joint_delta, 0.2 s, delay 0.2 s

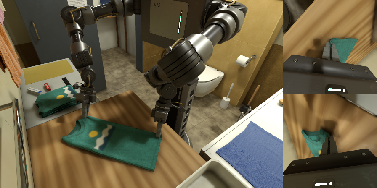R joints 84 20 -123 92 -34 -24 38, 593 -118 916, 40 21 -89, -79 -41 -46, 4. L joints 86 9 -137 124 -77 -45 152, 414 227 916, 40 21 -89, 79 42 46, 4. Torso joints 874. Base. Camera 799 502 1513, -56 -56 -62, -71 70 0

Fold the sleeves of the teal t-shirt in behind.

R496499498500493503502502 L492503504497508502488502 B500500500
